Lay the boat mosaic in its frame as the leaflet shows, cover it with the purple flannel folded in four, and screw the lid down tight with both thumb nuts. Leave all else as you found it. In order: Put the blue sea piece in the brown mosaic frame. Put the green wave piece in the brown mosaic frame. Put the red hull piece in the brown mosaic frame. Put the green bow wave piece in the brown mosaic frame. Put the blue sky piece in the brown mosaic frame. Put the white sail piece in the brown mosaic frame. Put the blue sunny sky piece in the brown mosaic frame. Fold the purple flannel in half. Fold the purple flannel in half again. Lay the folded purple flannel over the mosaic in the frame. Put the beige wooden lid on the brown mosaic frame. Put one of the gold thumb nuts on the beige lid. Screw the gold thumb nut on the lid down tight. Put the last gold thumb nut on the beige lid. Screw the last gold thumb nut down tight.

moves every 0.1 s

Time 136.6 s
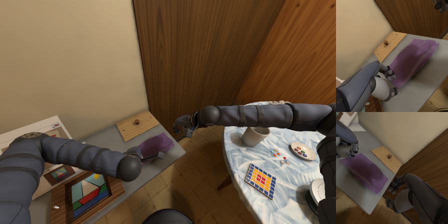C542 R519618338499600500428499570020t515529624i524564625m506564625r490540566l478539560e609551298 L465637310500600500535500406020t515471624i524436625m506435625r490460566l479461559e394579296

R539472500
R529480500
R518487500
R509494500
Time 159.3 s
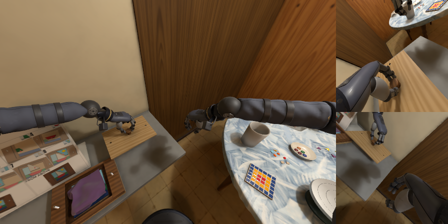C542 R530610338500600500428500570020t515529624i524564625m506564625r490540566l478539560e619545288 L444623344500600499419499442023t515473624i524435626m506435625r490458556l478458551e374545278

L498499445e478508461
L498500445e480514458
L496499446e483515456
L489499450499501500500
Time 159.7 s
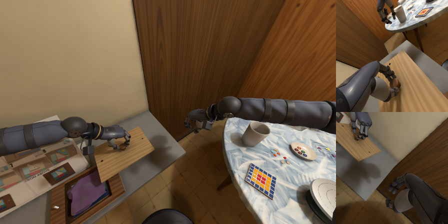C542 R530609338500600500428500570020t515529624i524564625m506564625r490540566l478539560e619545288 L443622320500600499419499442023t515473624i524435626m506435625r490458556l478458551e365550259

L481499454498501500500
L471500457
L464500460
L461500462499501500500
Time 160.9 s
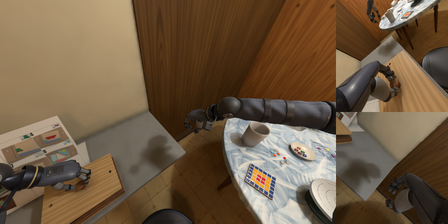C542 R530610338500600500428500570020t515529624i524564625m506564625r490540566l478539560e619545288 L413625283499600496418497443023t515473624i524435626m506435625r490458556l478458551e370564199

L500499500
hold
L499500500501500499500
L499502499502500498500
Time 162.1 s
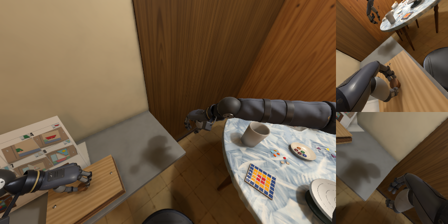C542 R530610338500600500428500570020t515529624i524564625m506564625r490540566l478539560e619545288 L413630283502600500417502444023t515473624i524435626m506435625r490458556l478458551e370564198

L500504500
L500505499
L500505499
L500504500e500502500
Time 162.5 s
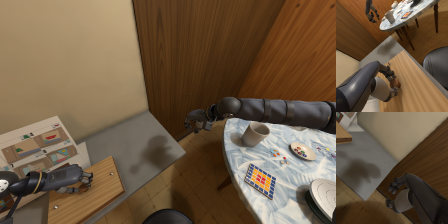C542 R530610338500600500428500570020t515529624i524564625m506564625r490540566l478539560e619545288 L412633282502600500417502444023t515473624i524435626m506435625r490458556l478458551e370564198

L500503500t503479494i498513496r500499500e500502500
Le501503499
hold
hold
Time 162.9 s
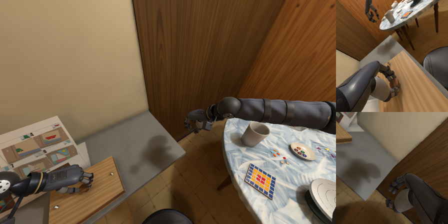C542 R530610338500600500428500570020t515529624i524564625m506564625r490540566l478539560e619545288 L412634283502600500417502444023t515473624i524435626m506435625r490457556l478458551e370565198

L500501500t502482495i498511497m500508497
Lt501493499i499505499m500504499
Lt500501500i500499500m500499500
Lt500502500i500498500m500498500
Lt500503500i500497500m500497500
Lt500503500i500496500m500496500
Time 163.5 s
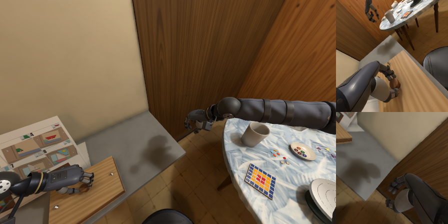C542 R530610338500600500428500570020t515529624i524564625m506564625r490540566l478539560e619545288 L412634283502600500417502444028t515476625i524432626m506433625r490457556l478458551e370565198

Lt500507500i500492500m500492500r500502503l500501503
Lt500505500m500494500r500501503
Lt500503500i500496500r500502506l501502506
Lr500500504l500501504
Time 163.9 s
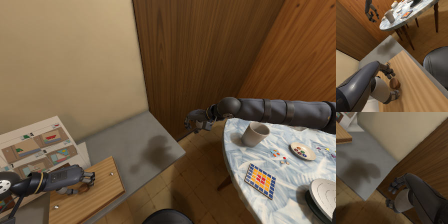C542 R530610338500600500428500570020t515529624i524564625m506564625r490540566l478539560e619545288 L412634283502600500417502444041t515481625i524425626m506426625r490459561l478460555e370565198

L500499500r500501502l500500503
L500495500r500500502l500500502
L500490500
L500485500i499501499r500500502
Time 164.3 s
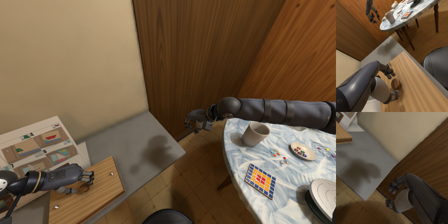C542 R530610338500600500428500570020t515529624i524564625m506564625r490540566l478539560e619545288 L412631283502600500417502444041t515481625i524425626m506426625r490459563l478460558e370565198

L501482500r500500502l501500501
L501487500
L500495499
Lr500501501l500501501
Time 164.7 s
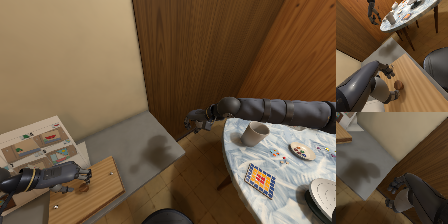C542 R530610338500600500428500570020t515529624i524564625m506564625r490540566l478539560e619545288 L413626282502600500417502444040t515481625i523426625m506426625r490459565l479460559e371565196

L500500500
hold
hold
B498500503
B492500515
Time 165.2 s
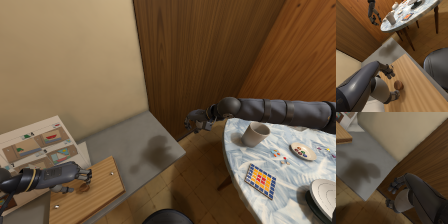C542 R530610338500600500428500570020t515529624i524564625m506564625r490540566l478539560e619545288 L413626282502600500417502444040t515481625i523426625m506426625r490460566l479461560e371565196

B483499533
L499499497501499500500 B475499549
R497498496 L498499496 B470498556
L499499497 B469498558
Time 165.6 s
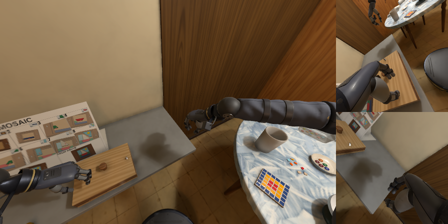C542 R530610338500600500428500570020t515529624i524565625m506564625r490540566l478539560e621546287 L412626283502600500418502443040t515481625i523426625m506426625r490460566l479461560e371565201

B471499552
B478499540
R502501502 L502500502 B487500524
hold
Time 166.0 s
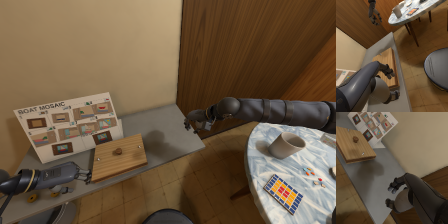C542 R530610339500600501428500570020t515529624i524565625m506564625r490540566l478539560e619546289 L412626283502600501418502443040t515481625i523426625m506426625r490460566l479461560e372565197

R502501503
L501500503
hold
hold
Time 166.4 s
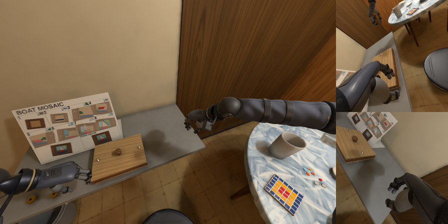C542 R530610338500600500428500570020t515529624i524564625m506564625r490540566l478539560e619545288 L412626283502600500418502443040t515481625i523426625m506426625r490460566l479461560e371565196

hold
hold
hold
L494501500500495500500t500504500i500495500m500495500
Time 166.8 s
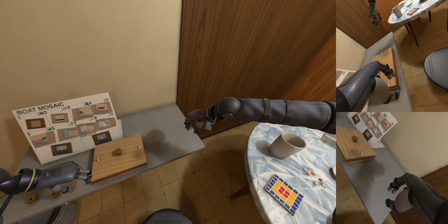C542 R530610338500600500428500570020t515529624i524564625m506564625r490540566l478539560e619545288 L413626283502600500418502443040t515481625i523426625m506426625r490460566l479461560e371565196

L485501499500489500500
L473502497500481501500t500504500
L462504497499473501500e517503474
L455507497499467500500e519504473
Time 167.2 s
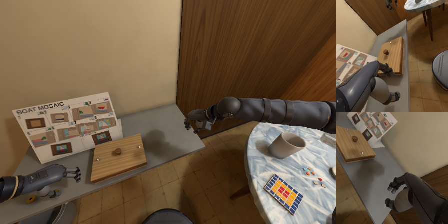C542 R530610338500600500428500570020t515529624i524564625m506564625r490540566l478539560e619545288 L399628282502600500442501418049t515485625i523421625m506421625r490460566l479461560e376565188

L452510498500465501500e517503478
L454515497500466501500e513502485
L457520497499469501500
L466523498499475501500e499494499
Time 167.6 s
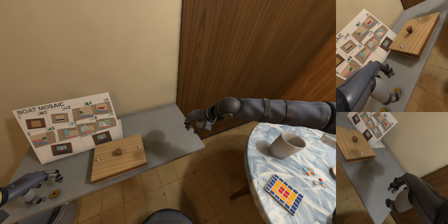C542 R530610338500600500428500570020t515529624i524564625m506564625r490540566l478539560e619545288 L379635281501600500488500401049t515486625i523421625m506421625r490460566l479461560e382566181

L476523499500482501500e497496502
L488518499500490501500
L496512500
L499506500
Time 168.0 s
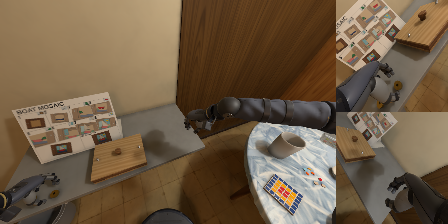C542 R530610338500600500428500570020t515529624i524564625m506564625r490540566l478539560e619546288 L374642280501600500501500400049t515486625i523421625m506421625r490460566l479461560e381566182

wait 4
L501500500
hold
L501500500
hold
hold
hold
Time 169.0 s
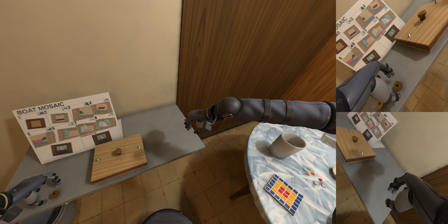C542 R530610338500600500428500570020t515529624i524564625m506564625r490540566l478539560e619546288 L374642280500600500501500400049t515486625i523421625m506421625r490460566l479461560e381566182

L500504500t500494500i500504500m500505500
L500510500
L500514500t500494500i500504500m500505500
L500515500t500495500i500504500m500505500
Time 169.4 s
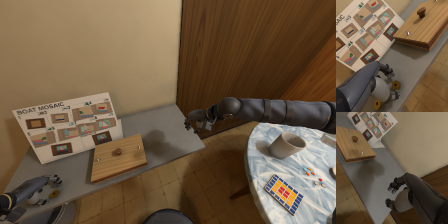C542 R530610338500600500428500570020t515529624i524564625m506564625r490540566l478539560e619546288 L374645280500600500500500400041t515481625i523425625m506425625r490460566l479461560e380567183

L500510500t500496500i500504500m500505500
L500504500t500496500i500504500m500505500
L500501500t500495500i500504501m500505500
Lt500495500i500504501m500505500
